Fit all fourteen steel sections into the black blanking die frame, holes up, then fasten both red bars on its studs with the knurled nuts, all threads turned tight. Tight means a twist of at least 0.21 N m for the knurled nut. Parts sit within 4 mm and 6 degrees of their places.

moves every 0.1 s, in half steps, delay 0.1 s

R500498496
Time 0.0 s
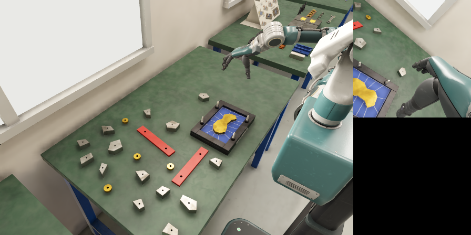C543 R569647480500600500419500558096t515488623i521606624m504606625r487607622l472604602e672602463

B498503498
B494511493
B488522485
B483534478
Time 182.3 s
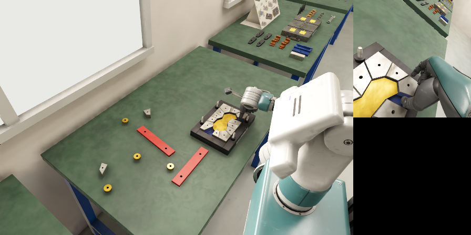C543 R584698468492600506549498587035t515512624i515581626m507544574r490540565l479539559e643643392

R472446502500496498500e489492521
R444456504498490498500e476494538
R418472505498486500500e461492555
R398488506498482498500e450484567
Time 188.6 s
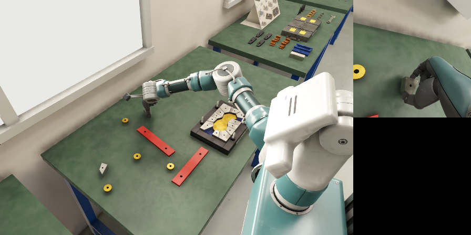C543 R470702476500600500480500598022t515521624i515571625m507544564r491540558l479540553e550623431

R539420480500470500500t501517496i502484496r499501499l500501499e577470513
R558420470498456498500t501519496i502482495e605480513
R576434463498442498500t502521495i503480494r500502499e629492506
R586454459498434496500i503479494
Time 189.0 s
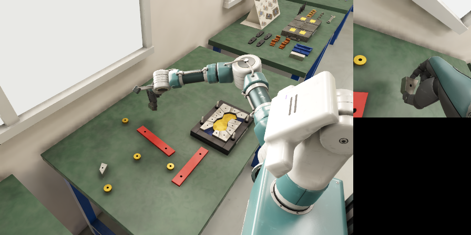C543 R479687472501600500457501590022t515521624i515571625m507545563r490541557l478541551e566617433

R589478454498430496500
R589488454498428496500
R589496454498428496500
R589498454498430496500
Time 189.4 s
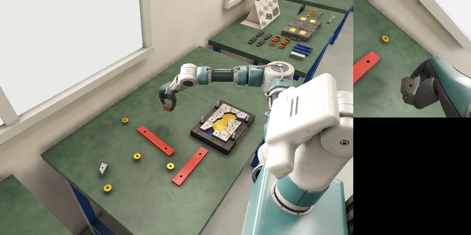C543 R497683464503600500419503558021t515521624i515570625m507545563r490543556l478541551e593622431

R589498454498430498500
R589498454498428498500
R589496456500428498500
R589498454500428496500
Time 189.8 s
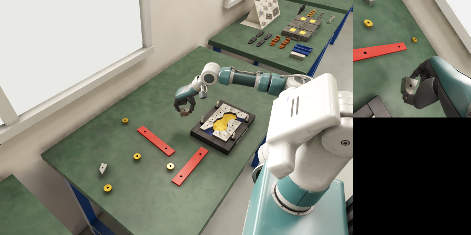C543 R516683455505600502401504512021t515521624i515570625m507545563r490543556l478541551e612630424

R591504454500428496500
R589510454500430498500e540526467
R584522459500436498500e534524470
R572532463500444498500e525518476
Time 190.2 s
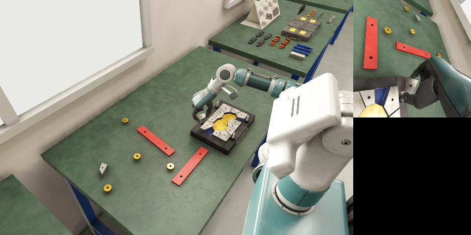C543 R534684446504600507407506464021t515521624i515570625m507545563r490543556l478541551e623635416

R552530473500458498500e515512485
R533520482500474498500
R515510491500488498500
hold
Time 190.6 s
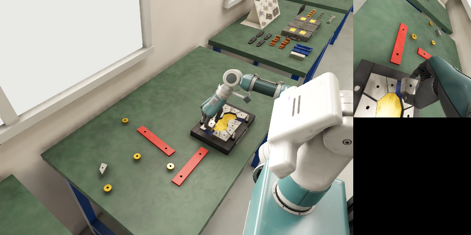C543 R544690442503600508420507441021t515521624i515570625m507545563r490543556l478541551e628638412

hold
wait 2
Rt501522494
R498498498
hold
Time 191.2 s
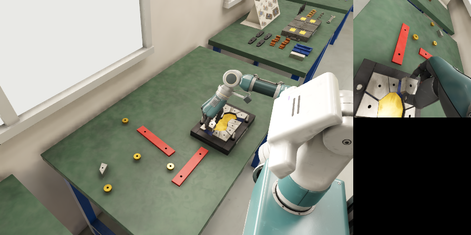C543 R544690442503600508420507441021t515521624i515571625m507545563r490543556l478541551e628638412

hold
hold
R500504494500498500500
R497510492
R497514492
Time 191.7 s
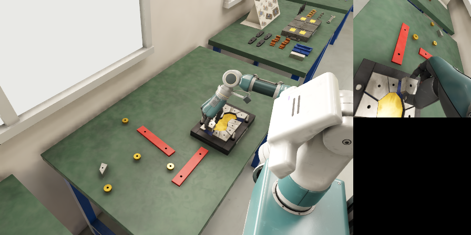C543 R543691442503600508420507440021t515521624i515571625m507545563r490543556l478541551e627638412

R500514496
R502514502
R504512506
R504510504
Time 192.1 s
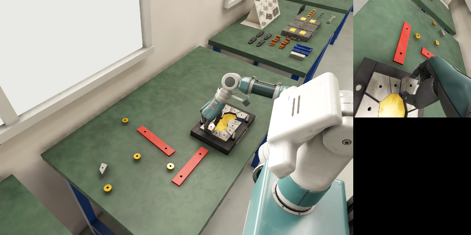C543 R543694442503600508420507440021t515521624i515571625m507545563r490543556l478541551e627638412

R502508500
R498504496
R496500494
R498500494
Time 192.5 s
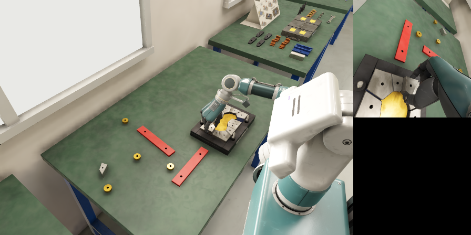C543 R544696442503600508420507440021t515521624i515571625m507545563r490543556l478541551e627638412

R500502496t500521495
R502506498
R502508498
R502506498
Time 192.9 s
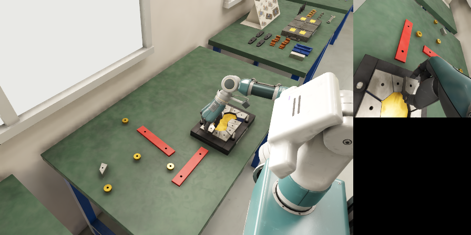C543 R544697442503600508420507440021t515521624i515570625m507545563r490543556l478541551e627638412

R502506498t501516496i503485496
Rt500506499i501495499
Rt500499500i500501500
Rt500499500
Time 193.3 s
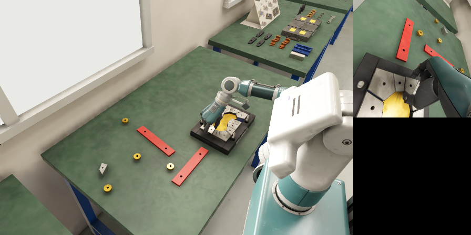C543 R544699442503600508420507440022t515521624i515571625m507545563r490543556l478541551e627638412

Rt500498500i500502500
Rt500498500i500503500
Rt500495500i500507500m500500502r500499501l500499501
Rt500496500i500507500m500499506r500497503l500499504
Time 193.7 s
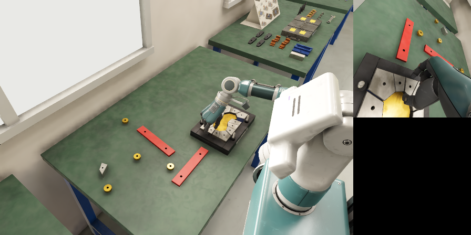C543 R544699442503600508420507440025t515518624i515573625m507545563r490543556l478541551e627638412

Rt500498500i500507500r500498506l500499503
Rm499500506r500500505l501499506
Rm499500506r500500503
Rr500500502l501499504
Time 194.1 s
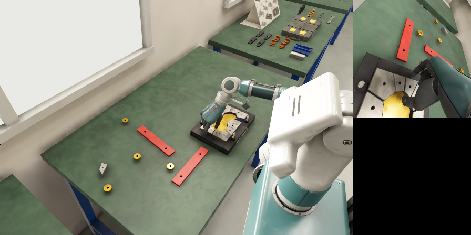C543 R544699442503600508420507440032t515515624i515580625m506544569r490540562l478540556e627638412

Rr500500502
Ri500501500r500500502l500500501
Rr500500502
R500498498i499500500
R500488498r500500501
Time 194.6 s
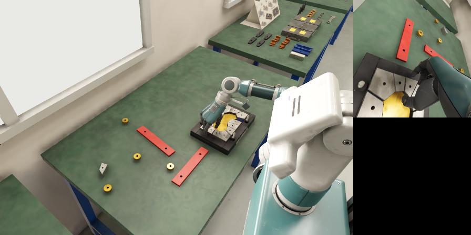C543 R544699442503600508420507440032t515515624i515580625m506544574r490540565l479539560e627638412

R498474496t500503500i500498500
R488456493500502500500t500505500i500495500e496504502
R473446486498506500500
R446456475498512500500t500503500i500495500
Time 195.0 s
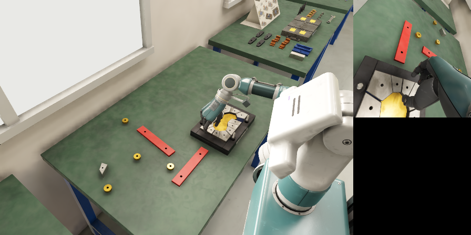C543 R543694441503600508420507440029t515517624i515578625m506544574r490540566l479539560e627638412

R424474465498516500500t501505499i501495499
R407490458498518500500t500501500i500498500
R399496456500520502500t500504500i500495500
R395498455500522502500t501510498i501489498m500500497r500500497l500500497
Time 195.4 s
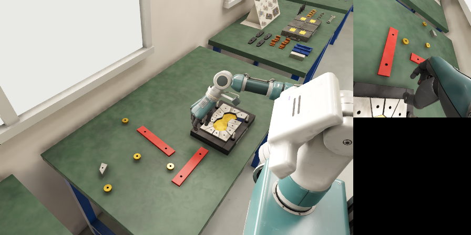C543 R529687435504600506414506449021t515522624i515573625m506544574r490540566l479539560e621634418

R395500453498522502500t500498500i500501500m500500501r500500501l501500500
R395500453498522504500i500504501r500500501l500500501
R395500453500522504500i499506501
R395498453500522504500
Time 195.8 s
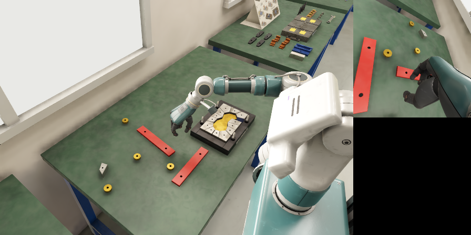C543 R507687426504600504408505462020t515523624i515572625m506543574r490540566l479539559e607627426

R395498451498522502500e399460526
R395498453498522504500e393456521
R395498455500522504500e389460513
R397500452500522504500
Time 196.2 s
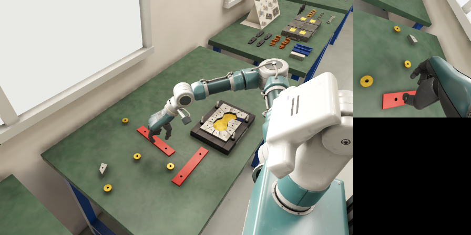C543 R485687416503600502403504477023t515520624i515573625m506544575r490540566l478539560e585619432

R397498452500522504500
R397498452500522504500
R397498452500522504500
R395500453500522504500
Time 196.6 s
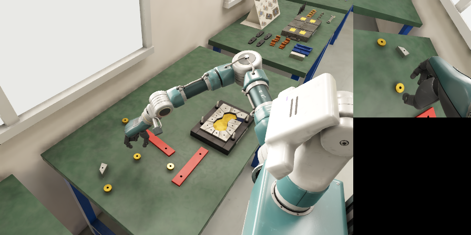C543 R464687407502600501400502492023t515520624i515573625m506544575r490540566l478539560e562613432

R397506454500522504500
R403520456500522504500e391506461
R413532459500520502500e405514460
R436532470500514502500e430516466
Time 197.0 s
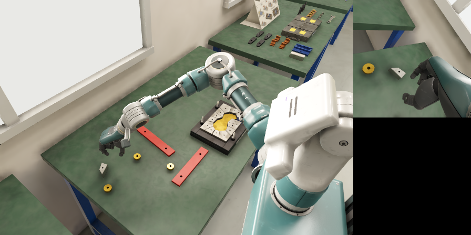C543 R442689398501600500400501508023t515520624i515573625m506544575r490540566l478539560e538612426

R461524480500508502500
R486512493
R496502496500502502500
hold
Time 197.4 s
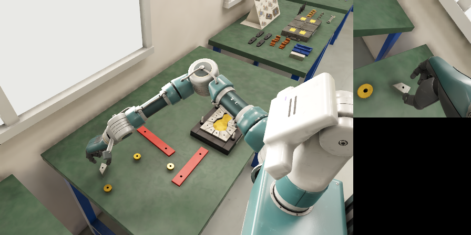C543 R432695393500600500401500515023t515520624i515573625m506544575r490540566l478539560e528615420

R502500498
R502502498
R502508498
R504516498
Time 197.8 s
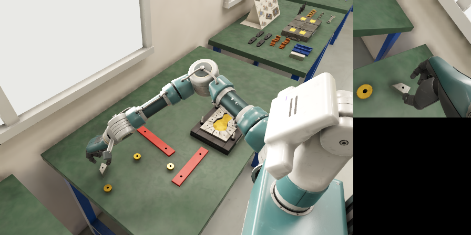C543 R432695394500600500401500515023t515520624i515573625m506544575r490540566l478539560e528615420

R504530496
R502536498
R502534498
R502524498
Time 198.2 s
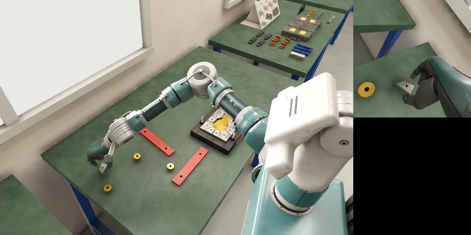C543 R433700393500600500401500515023t515520624i515573625m506544575r490540566l478539560e527618420

R502512496
hold
hold
Rt500503500i500498500
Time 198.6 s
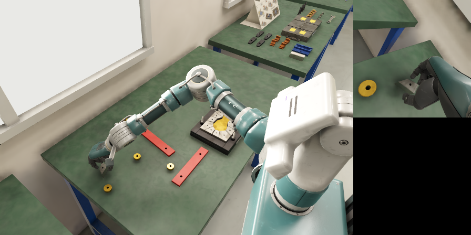C543 R432704393500600500401500515023t515520624i515573625m506544575r490540566l478539560e526621420

Rt500505500i500496500
Rt500505500i500496500
Rt500504500i500496500
Rt500504500i500496500
Ri500496500
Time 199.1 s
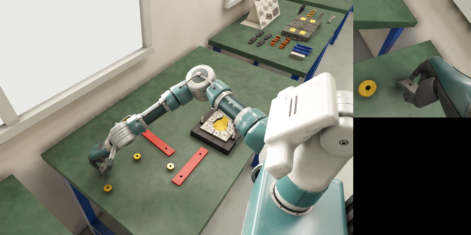C543 R432704394500600500401500515016t515525624i515570625m506543574r490540566l478539560e526621420

Rt500503500i500496500
Rt500504500i500495500
Ri500498500
Rt500501500i500501500
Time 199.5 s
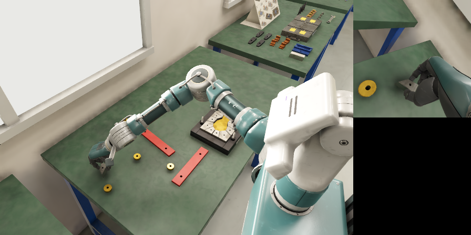C543 R432704394500600500401500515010t515529624i515566626m506543574r490540566l478539560e526621420

Rt500506498i501492498m500500499r500500499l501500499
Rt501513496i502484495m500500497r500500497l501500497
Rt502518494i503479493
Rm500500497r500500497l501500497
Rt502519494m500500497r500500497
Rm500500497r500500497l500500498
Rm500500497r500500497l500500498
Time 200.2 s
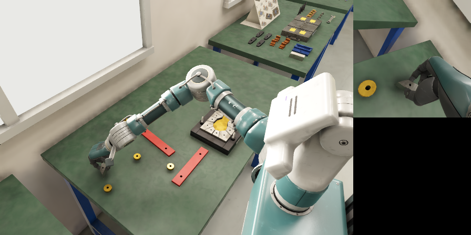C543 R432704394500600500401500515007t515531624i516563625m506544570r490540562l479539556e526621420

R502496498
R502488498m500500497r500501497l500501498
R502474498
R512448501500504502500m500500497l500501498e514470507
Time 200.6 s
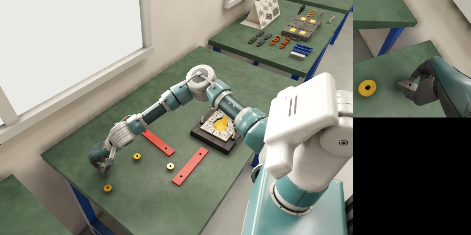C543 R433703394500600500401500515008t515531624i516563625m506544567r491540559l479540554e527620420

R527428508500510500500m500500497r499501499
R551418521500520500500
R574424531498526500500m500501499r499501499l500501499
R591444538498532500500
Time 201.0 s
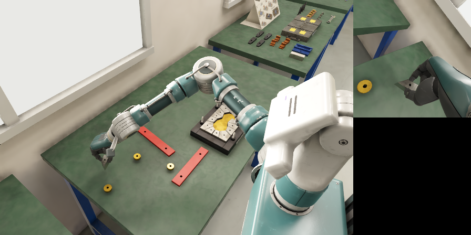C543 R438691396499600500402499522008t515531624i516563625m506544563r490541557l479541552e533613423

R599466542498536500500e586486529
R601486542500536500500
R599494542500536500500
R601500544498536500500
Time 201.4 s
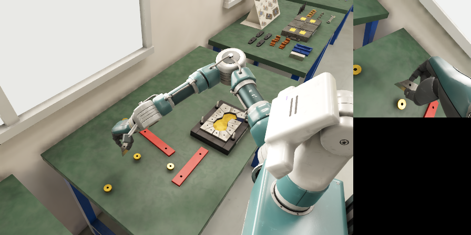C543 R457682405498600499411499545008t515531624i516563625m506545563r490542556l478542551e552610430

R601500544498538500500
R603500544500538500500
R601498542500536500500
R601500544500536500500
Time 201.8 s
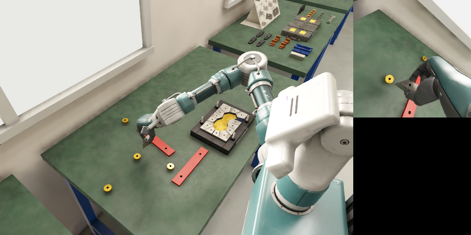C543 R478683414496600498425499567008t515531624i516563625m506545563r490542556l478542551e572615433

R601500544500538500500
R601500542498538500500
R601498542498536500500
R601498544500536500500
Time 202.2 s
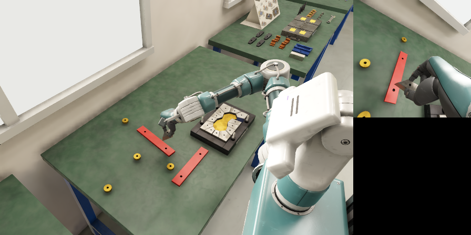C543 R498683424495600498446499584008t515531624i516563625m506545563r490542556l478542551e592622431

R603498544500536500500
R601500542500536500500e593548452
R601498542500536500500e587550446
R599498542500536500500
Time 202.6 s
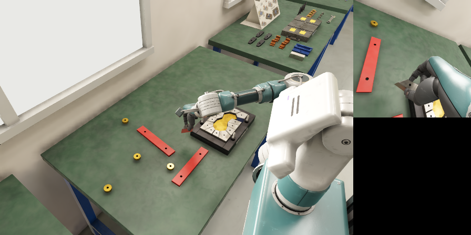C543 R519683433494600499469499595008t515531624i516563625m506545563r490542556l478542551e613630423

R603500542500538500500
R601498542502538500500
R599498542502536500500
R599498542500536500500e556530438
